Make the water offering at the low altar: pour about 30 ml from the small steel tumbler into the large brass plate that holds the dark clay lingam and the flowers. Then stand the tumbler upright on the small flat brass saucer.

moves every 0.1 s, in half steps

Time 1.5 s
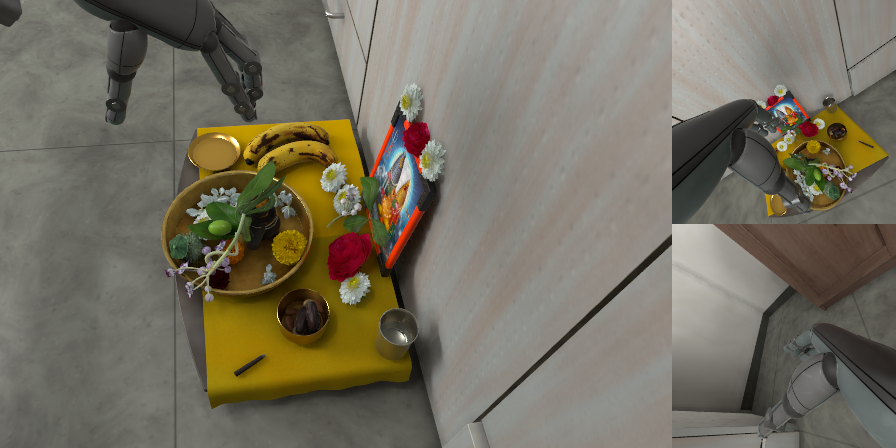C555 R508617126595512530525534409114t518487647i525624648m505625649r485625645l467623622e371619114 L468603356500600500402500483114t518513647i525376648m505376649r485375645l467377622e367555393

L500498500
L507500495498496498500t500497501i500501501m500501500r500501500l500501500
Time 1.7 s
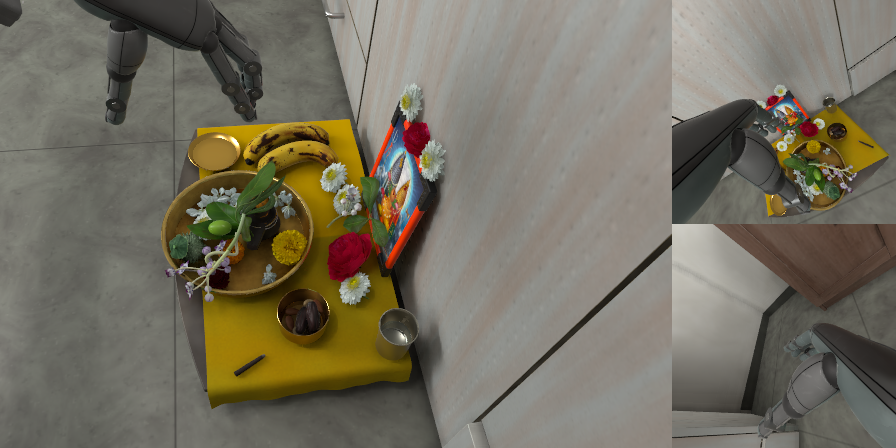C555 R508617126595512530525534409114t518487647i525624648m505625649r485625645l467623622e371619114 L468603356500600500402500483114t518513647i525376648m505376649r485375645l467377622e367555393

L520506491496492497500t500493502i500504501m500502500r500503500l500502501
L535512483493484495500t500497501i500503501m500503500
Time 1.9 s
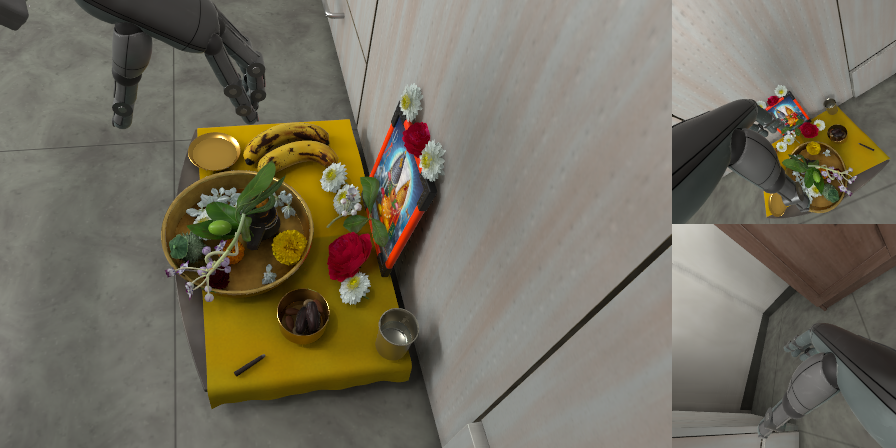C555 R508617126595512530525534409114t518487647i525624648m505625649r485625645l467623622e371619114 L470604356501600499402501480112t518508648i525380650m505377649r485377645l467378623e367558392

L552520475491478493500t500491502i500504501m500504500r500505500l500503502
L563526469489472492500t500502499i500498499m500501500r500501500l500499500
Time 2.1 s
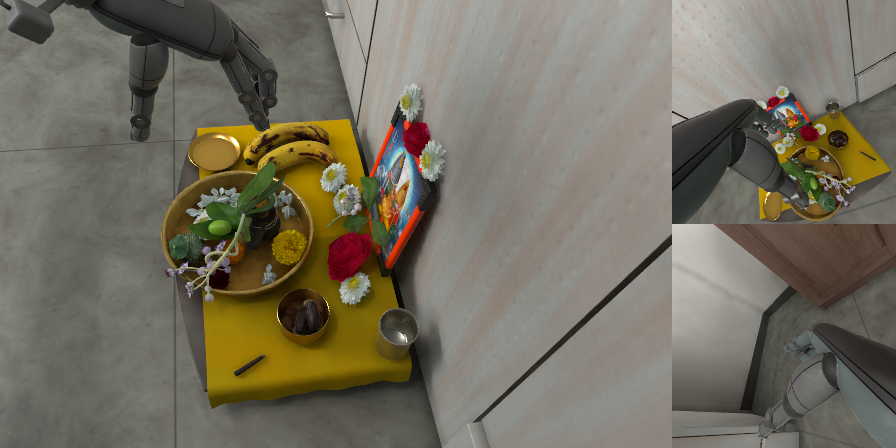C555 R508617126595512530525534409114t518487647i525624648m505625649r485625645l467623622e371619114 L474605354503600496404502474107t518505649i525382650m505379649r485379645l467380624e371568389

L570534466487468490500t500499499i500501499m500504500r500503500l500501501
L574538464487468490500t500496501i500501500r500505500l500503502
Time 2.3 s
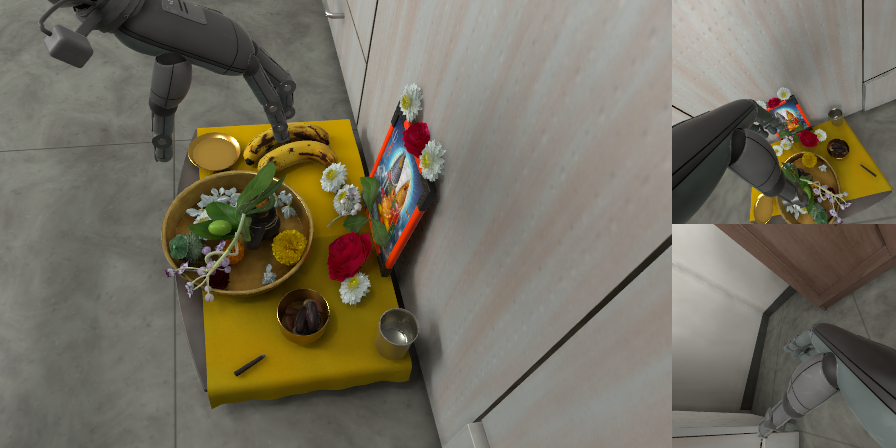C555 R508617126595512530525534409114t518487647i525624648m505625649r485625645l467623622e371619114 L480608351506600492406503465108t518506648i525382649m505380649r485380645l467380624e378582383

L578544463487466490500t500479503i500509502m500507500l500505503
L583550459485464490500t500498500i500502500m500502500r500502500l500502501
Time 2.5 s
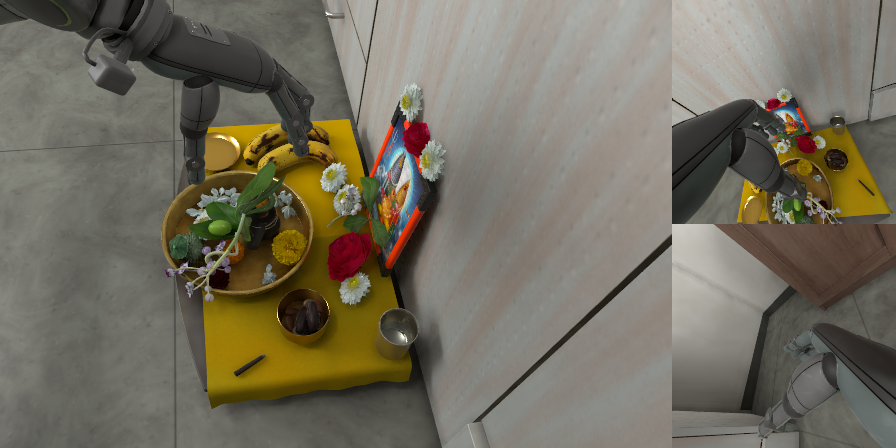C555 R508617126595512530525534409114t518487647i525624648m505625649r485625645l467623622e371619114 L487612348510599489410504456093t518495651i525386651m505384649r485384645l467384626e385595374

L585558458486462488500i500502499m500504500r500503500l500502501
L589564456486462488500t500509497m500505500r500505500l500502501
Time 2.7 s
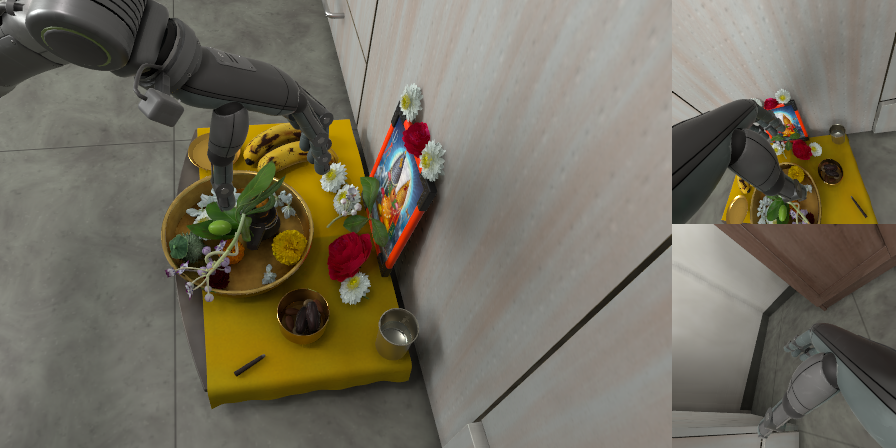C555 R508617126595512530525534409114t518487647i525624648m505625649r485625645l467623622e371619114 L492615345513598486414504449096t518499649i525386650m505385649r485384645l467383626e392606363

L591572455486460488500t500500499i500503499l500506503
L596578453484460488500i500504500m500505500r500505500l500504502
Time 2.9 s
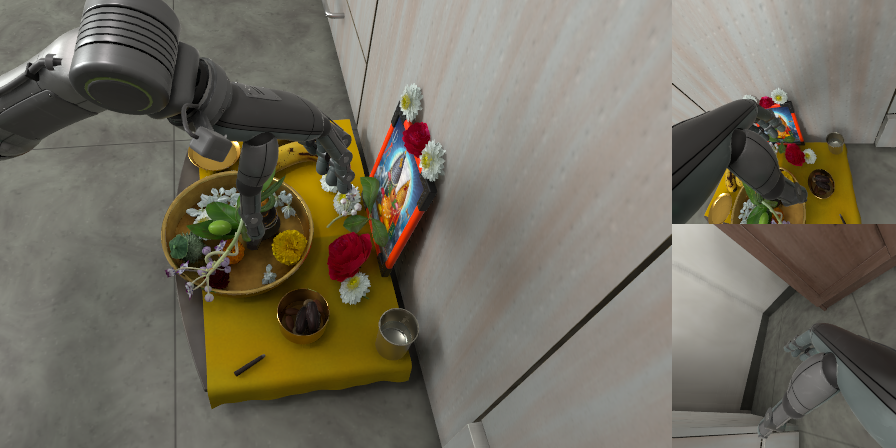C555 R508617126595512530525534409114t518487647i525624648m505625649r485625645l467623622e371619114 L502623341519597483422504437095t518501648i525388649m505389649r485389645l467387628e398615351

L596586451484460488500t500496500i500505500m500505500r500505500l500504502
L596592453486460488500t500496500i500505500m500505500r500505500l500503501
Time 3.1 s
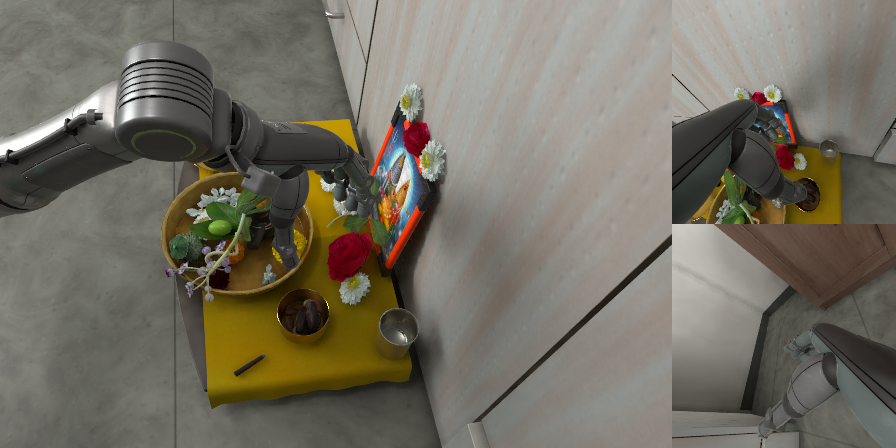C555 R508617126595512530525534409114t518487647i525624648m505625649r485625645l467623622e371619114 L510630336524595480430503429090t518499648i525391649m505392649r485392645l467389628e403622338

L589594456488464488500i500505500m500505500r500505500l500504502
L578594461490468488500t500496500i500505500r500503500l500503501
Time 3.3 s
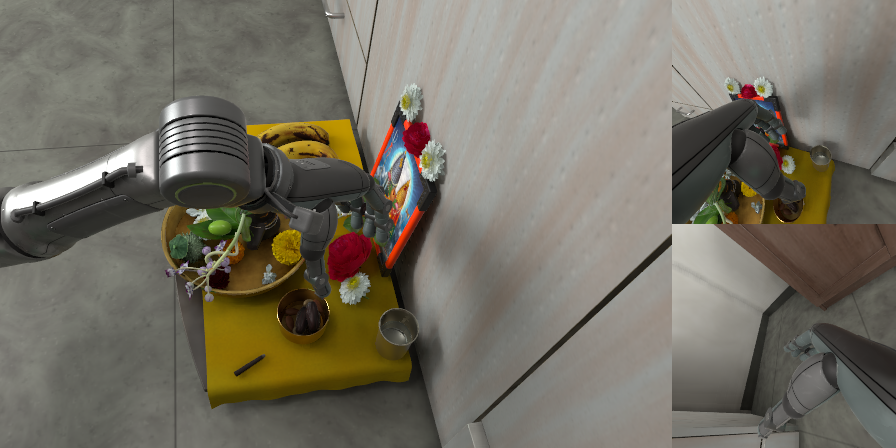C555 R508617126595512530525534409114t518487647i525624648m505625649r485625645l467623622e371619114 L518637333528593479437501422085t518497648i525394649m505395649r485395645l467391629e408626326

L565586467492472489500t500496500i500504500m500503500r500502500l500503501
L555574472493478491500r500501500
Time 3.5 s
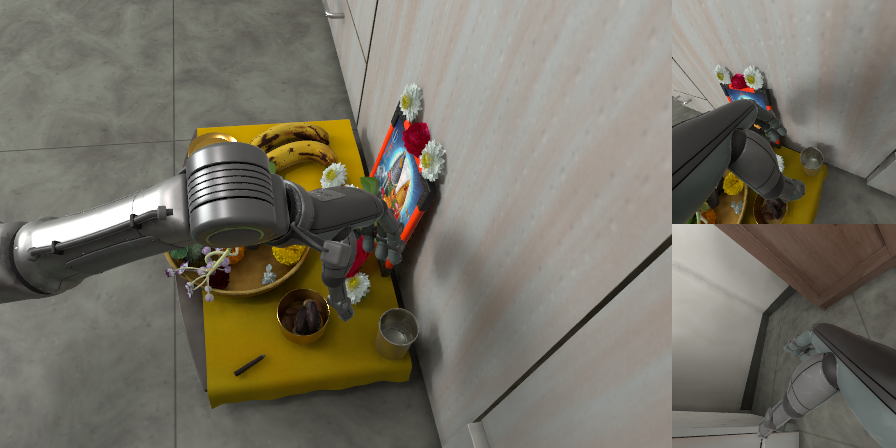C555 R508617126595512530525534409114t518487647i525624648m505625649r485625645l467623622e371619114 L523644330532592478444501417080t518494648i525396649m505397649r485396645l468395630e411628317

L543560480495482493500m500501500r500501500
L530544486497488495500t500490500i500506500m500503500
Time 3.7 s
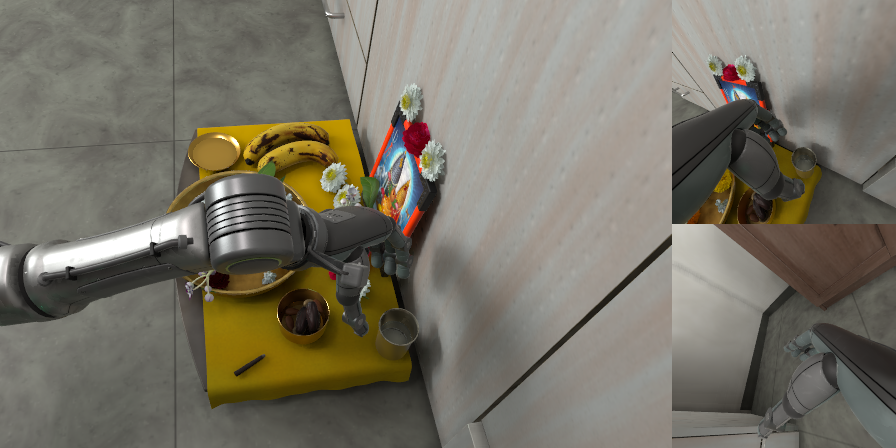C555 R508617126595512530525534409114t518487647i525624648m505625649r485625645l467623622e371619114 L527649328535591478447500415078t518493648i525397649m505397649r485396645l468396631e412629312

L519530493499492496500t499500500i500501500m500501500
Lt500498500i500501500
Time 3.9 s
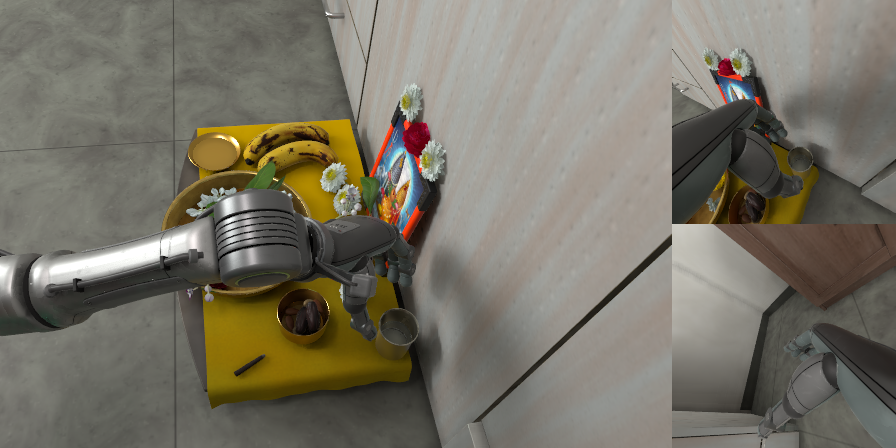C555 R508617126595512530525534409114t518487647i525624648m505625649r485625645l467623622e371619114 L529652327536591479449500414072t518489648i525400649m505399649r485396645l468396631e413629310

Lt500503500i500497500m500499500l499496499
hold
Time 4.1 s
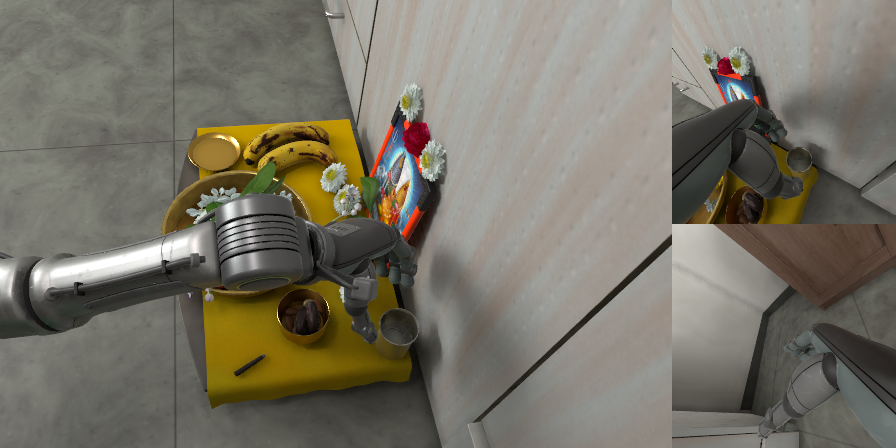C555 R508617126595512530525534409114t518487647i525624648m505625649r485625645l467623622e371619114 L529652327537591479449500414075t518490648i525398649m505398649r485396645l467394630e413629309

Ll499497499
Ll500500499
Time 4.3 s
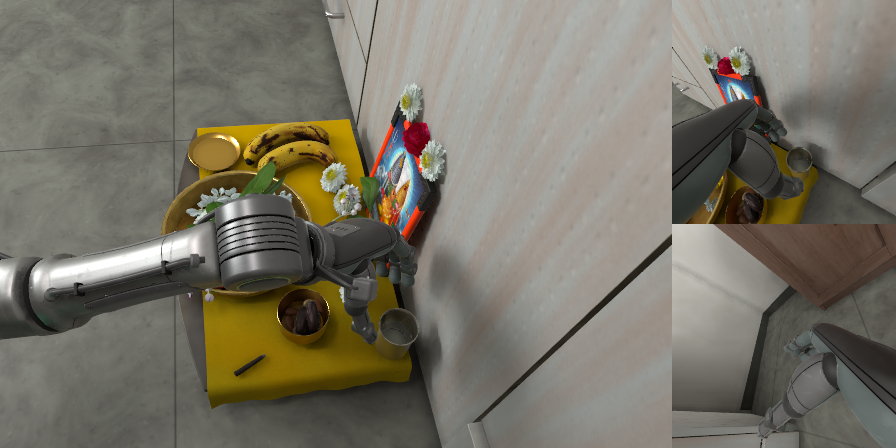C555 R508617126595512530525534409114t518487647i525624648m505625649r485625645l467623622e371619114 L529652327537591479450500414075t518491648i525398649m505398649r485396645l467393630e413629309

hold
Ll500500499
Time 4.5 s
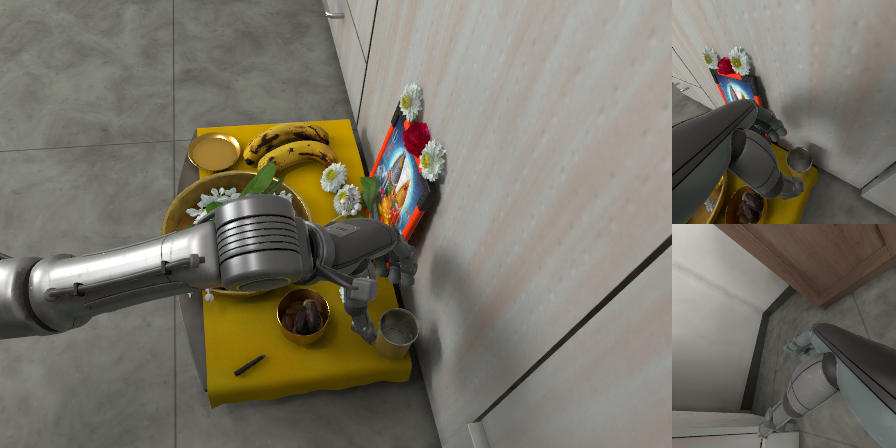C555 R508617126595512530525534409114t518487647i525624648m505625649r485625645l467623622e371619114 L529652327537591479450500414076t518491648i525397649m505398649r485396645l468397631e413629309

hold
Ll499498499
Ll499498499
hold
Ll500498499
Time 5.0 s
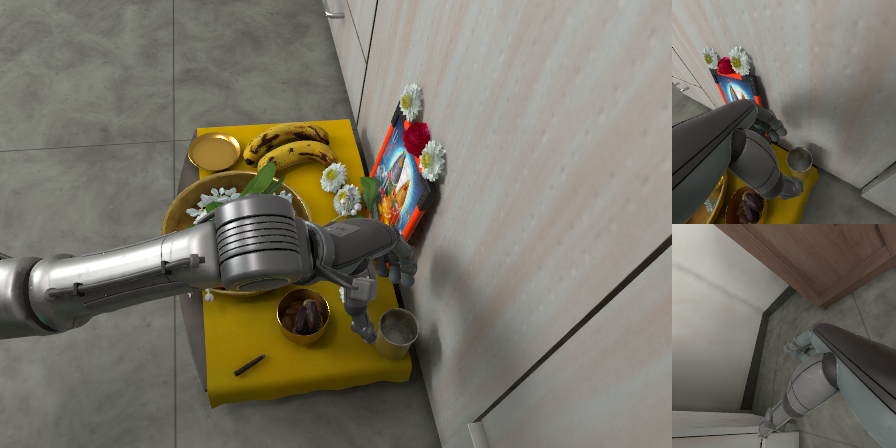C555 R508617126595512530525534409114t518487647i525624648m505625649r485625645l467623622e371619114 L529652327537591479450500414076t518491648i525397649m505398649r485396645l468400632e413629309

Ll500498499
L500496502
L502498500500498500500i500501500m500501500r500502500l498493498
L510506499t500498500i500502500l498494498
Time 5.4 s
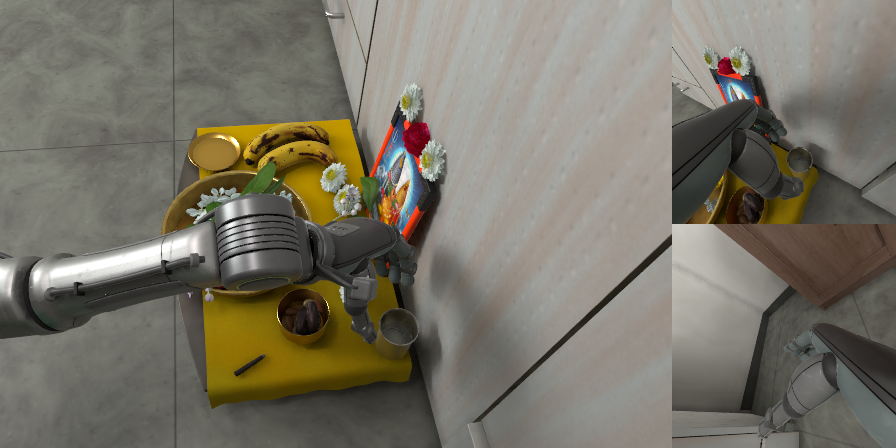C555 R508617126595512530525534409114t518487647i525624648m505625649r485625645l467623622e371619114 L529652328537591479450500414076t518491648i525398649m505398649r485397645l469402632e413629309

L521518497t500492500i500504500m500502500r500504500l498496498
L529532496500498500500t500498500i500503500m500503500r500502500l499495498
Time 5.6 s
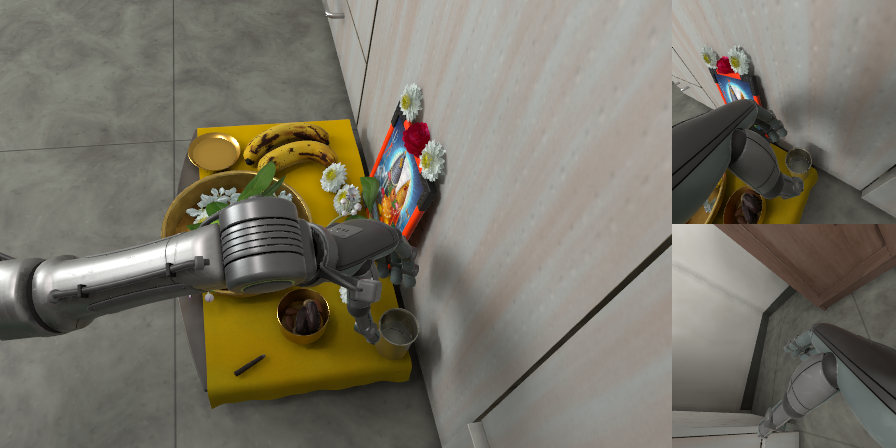C555 R508617126595512530525534409114t518487647i525624648m505625649r485625645l467623622e371619114 L530653327537591479450500413072t518489648i525399649m505399649r485398645l469401632e414629309

L533540495t500497500i500504500m500504500r500504500l499497498
L527546496500498500500t500498500i500502500m500501500r500503500l499499498
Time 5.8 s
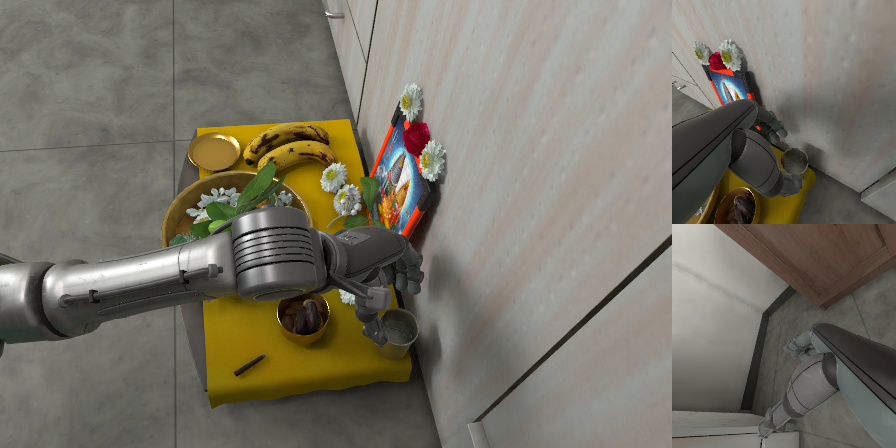C555 R508617126595512530525534409114t518487647i525624648m505625649r485625645l467623622e371619114 L533656327537591479451500413068t518487648i525401649m505401649r485400645l469401632e416629308

L517546496t500491499i500505500m500502500r500506500l498503498
L508542499t500499500i500502500m500503500r500502500l499495498
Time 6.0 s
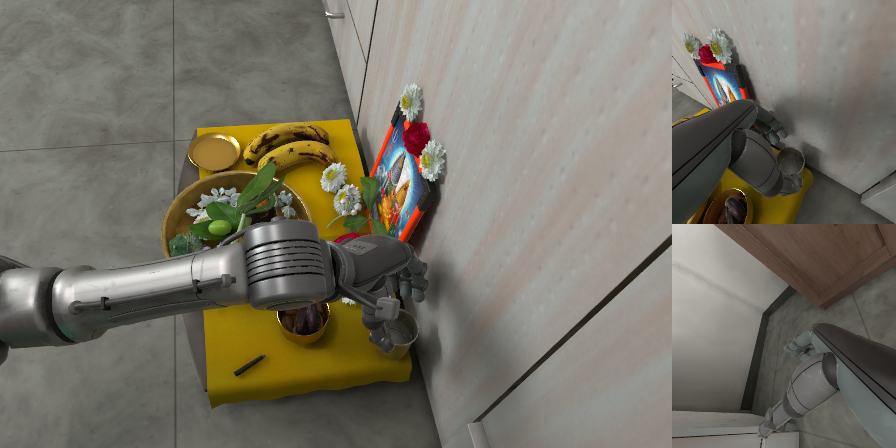C555 R508617126595512530525534409114t518487647i525624648m505625649r485625645l467623622e371619114 L535660327536591480451500413064t518484648i525403649m505402649r485403645l468402631e417628307

L502538500t500498500i500505500m500505500r500504500l499497499
L500534500t500499500m500505500l500501500
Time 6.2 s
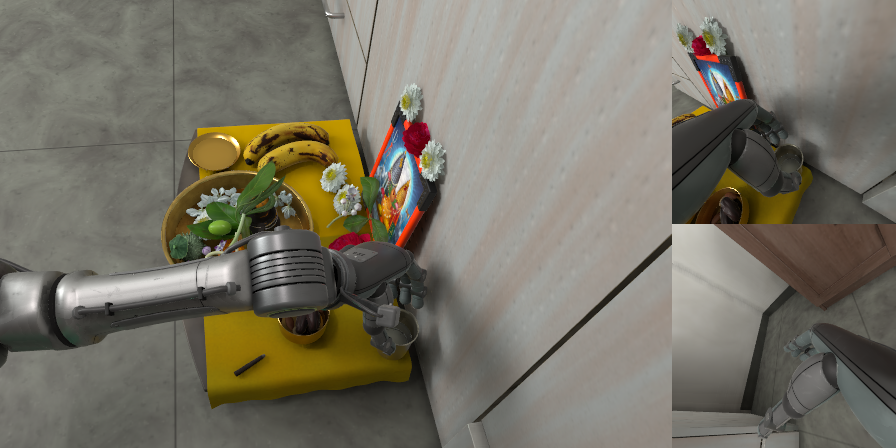C555 R508617126595512530525534409114t518487647i525624648m505625649r485625645l467623622e371619114 L535664327537591480451500413060t518483648i525405649m505404649r485405645l467398630e417628306

L498528500t500495500i500502500m500500499l500507500
L500518500t499500500i500501500m500501500l500501500
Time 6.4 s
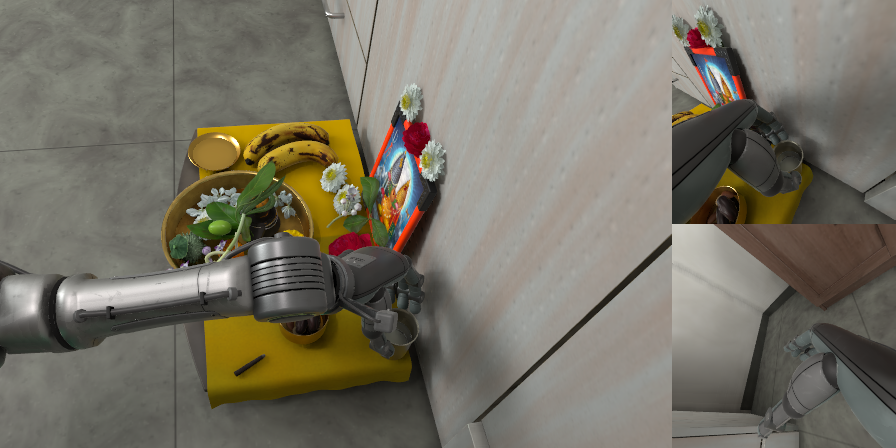C555 R508617126595512530525534409114t518487647i525624648m505625649r485625645l467623622e371619114 L535667327537591480451500413056t518481648i525408649m505407649r485407645l467402630e417629306

Lt500498500i500502500m500501500l500501500
Lt500501500i500501500l500502500
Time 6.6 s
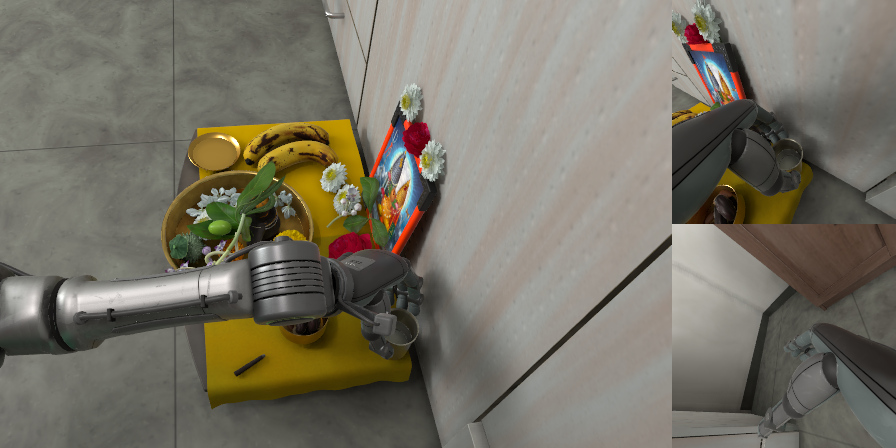C555 R508617126595512530525534409114t518487647i525624648m505625649r485625645l467623622e371619114 L535668327537591480451500413056t518480648i525408649m505406649r485407645l467402630e417629306

Lt500499500i500501500r500502500l500501500
Lt500496500i500504500m500504500r500505500l500504500
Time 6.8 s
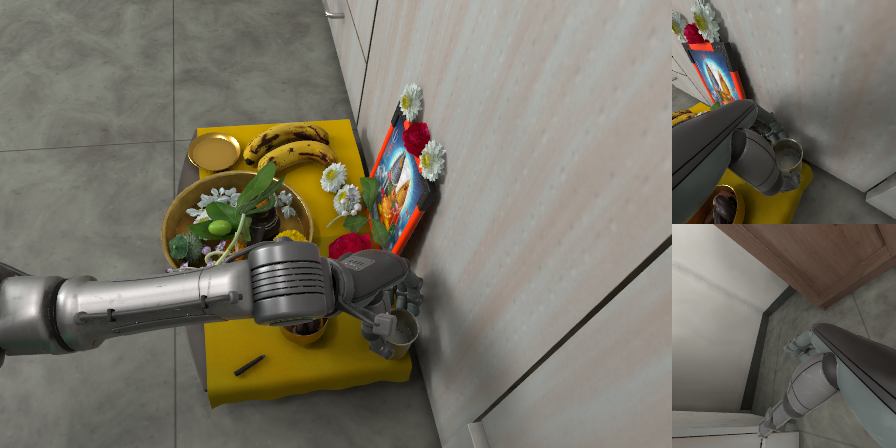C555 R508617126595512530525534409114t518487647i525624648m505625649r485625645l467623622e371619114 L535668327537591480451500413055t518480648i525409649m505407649r485407645l467404630e417629306

Lt500495500i500505500m500507500l500506500
Li500505500m500505500r500505500l500510500
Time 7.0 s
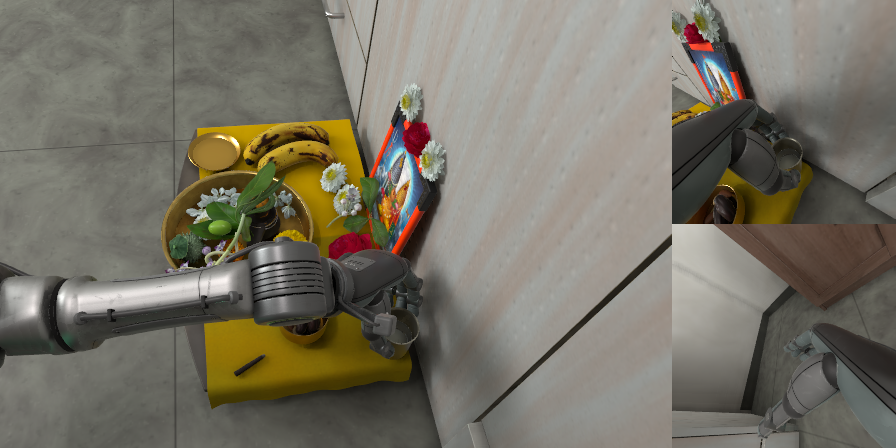C555 R508617126595512530525534409114t518487647i525624648m505625649r485625645l467623622e371619114 L535668327537591480451500413049t518478648i525412649m505411649r485411645l468407630e417629306

Lt500501500i500501500m500505500r500505500l500504500
Lt500499500i500501500m499500500r500506500l500504500
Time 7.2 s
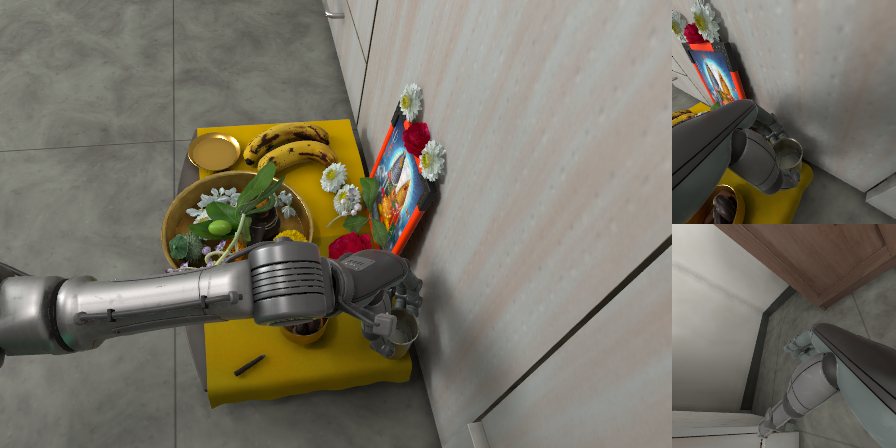C555 R508617126595512530525534409114t518487647i525624648m505625649r485625645l467623622e371619114 L535668327537591480451500413048t518478648i525412649m505413649r485412645l467412630e417629306

Lt500491498i500504499m500501499l500503500
Lt501482496i500508498m500502499
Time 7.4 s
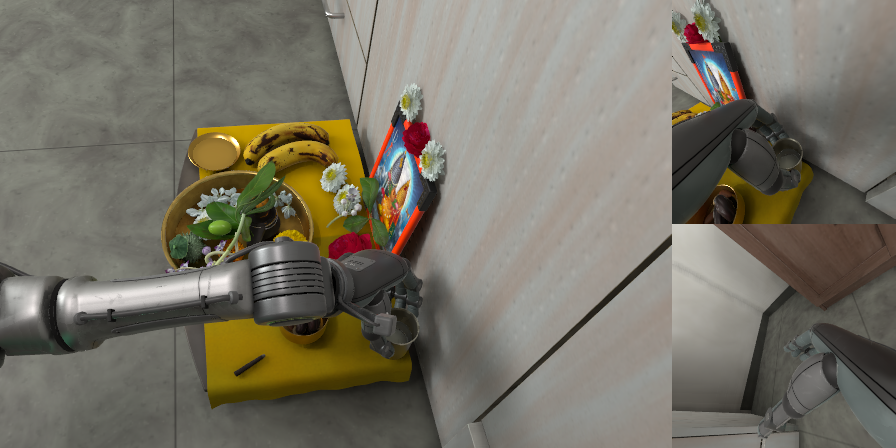C555 R508617126595512530525534409114t518487647i525624648m505625649r485625645l467623622e371619114 L535668327537591480451500413048t518478648i525413649m505413649r485417645l468413630e417629306

Lt502478496i500511498m500505499
Lt502481496m500506499
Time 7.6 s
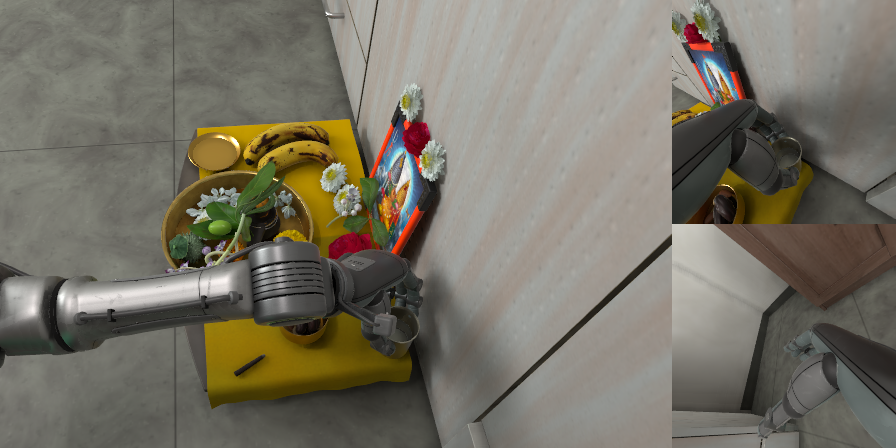C555 R508617126595512530525534409114t518487647i525624648m505625649r485625645l467623622e371619114 L535668327537591480451500413045t518475647i525412649m505413649r485417645l468415630e417629306

Li499513498m500507499r500501500l500501500
hold
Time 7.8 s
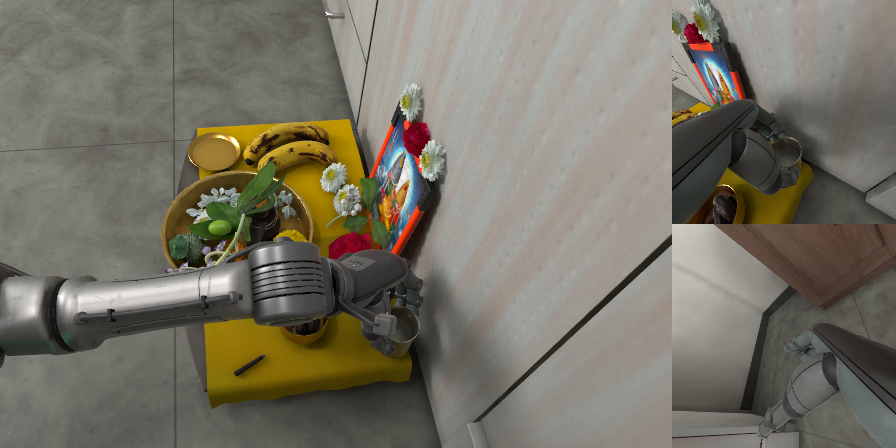C555 R508617126595512530525534409114t518487647i525624648m505625649r485625645l467623622e371619114 L535668327537591480451500413045t518474648i525412649m504413649r485418645l468415630e417629306

hold
Lm501507498
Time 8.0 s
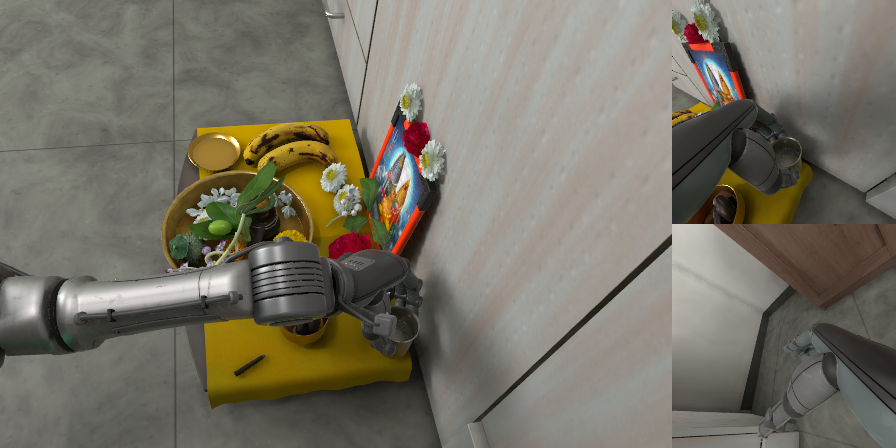C555 R508617126595512530525534409114t518487647i525624648m505625649r485625645l467623622e371619114 L535668327537591480451500413044t518475648i525412649m504413649r486418645l468416630e417629306

L498494500
L496480501
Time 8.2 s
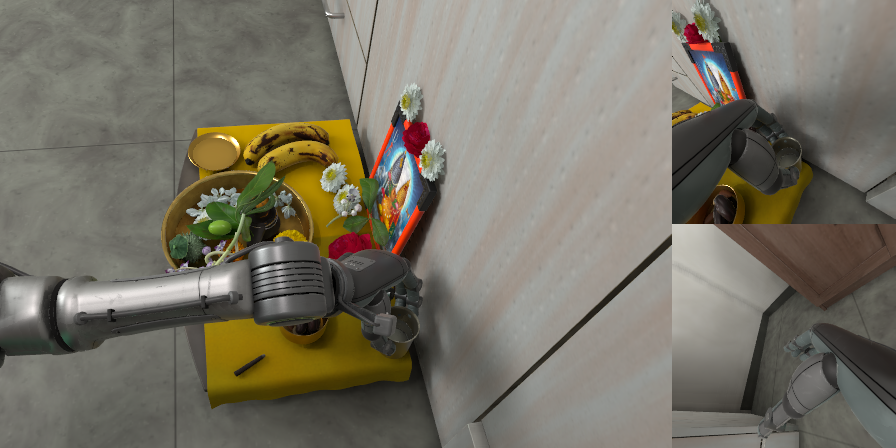C555 R508617126595512530525534409114t518487647i525624648m505625649r485625645l467623622e371619114 L535668327537591480451500413044t518475648i525412649m505413649r486418645l468416630e417629306

L493460505
L488436512498504500500
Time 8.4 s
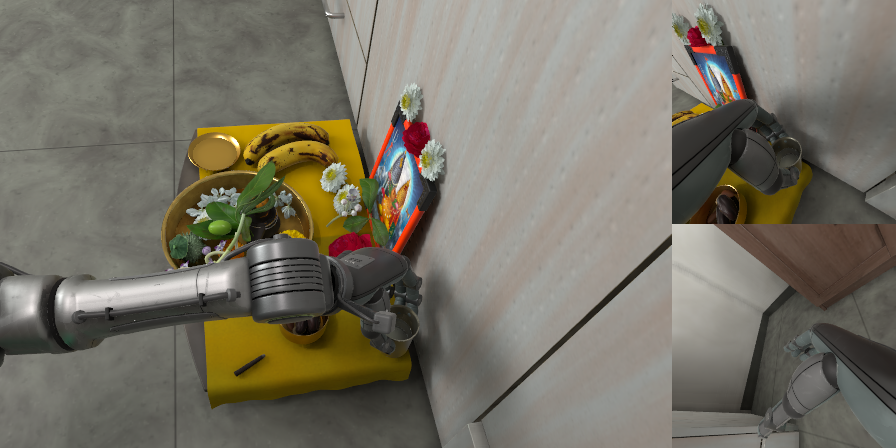C555 R508617126595512530525534409114t518487647i525624648m505625649r485625645l467623622e371619114 L535666327537591480451500413044t518475648i525412649m505413649r486418645l468416630e417629306

L479420519500510500500
L461412535502522498500
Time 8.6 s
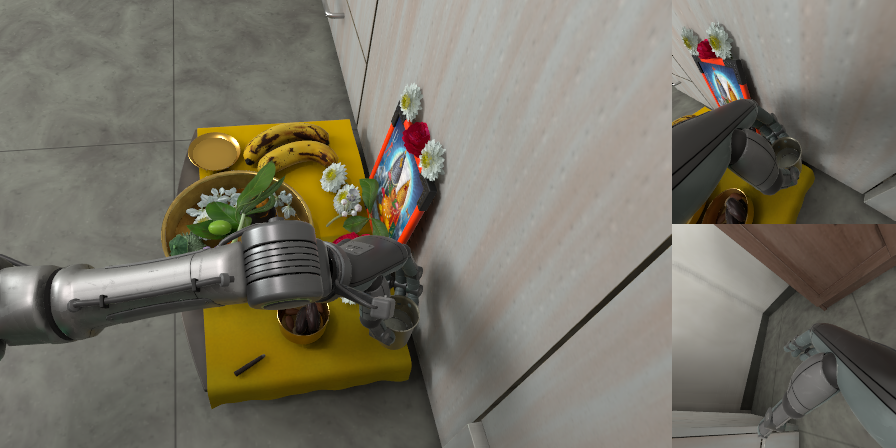C555 R508617126595512530525534409114t518487647i525624648m505625649r485625645l467623622e371619114 L534660328536591479450500413044t518475648i525412649m505413649r486418645l468416630e416628309

L443416546504532499500
L431426559507540497500
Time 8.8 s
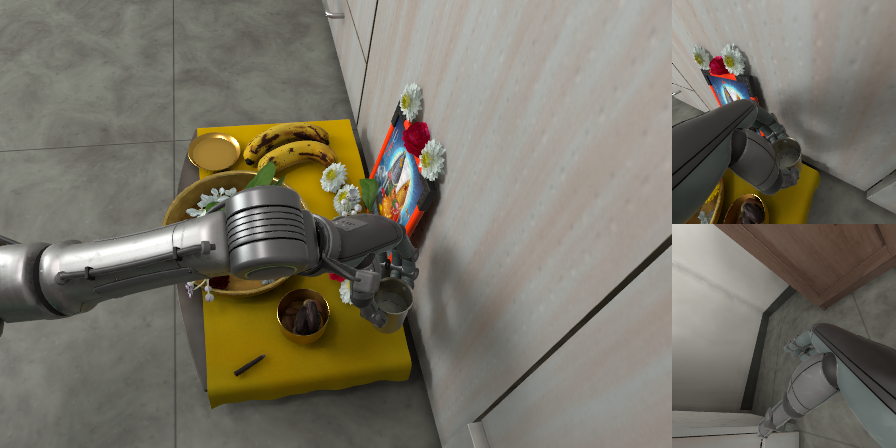C555 R508617126595512530525534409114t518487647i525624648m505625649r485625645l467623622e371619114 L531654330536591478446501416044t518475648i525412649m505413649r486418645l468416630e413628315

L426438562508546497500
L424452562508548497500
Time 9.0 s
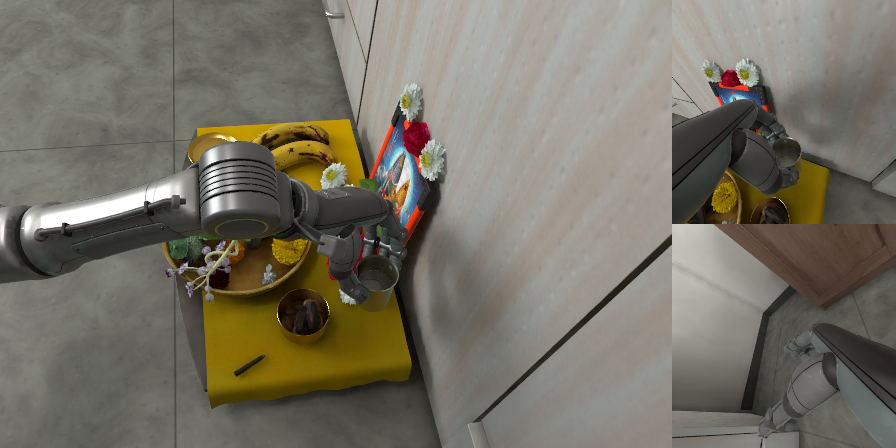C555 R508617126595512530525534409114t518487647i525624648m505625649r485625645l467623622e371619114 L524647336533591476434504425044t518475648i525412649m505413649r486418645l468416630e406627325

L426462562510548497500
L429472560512548498500
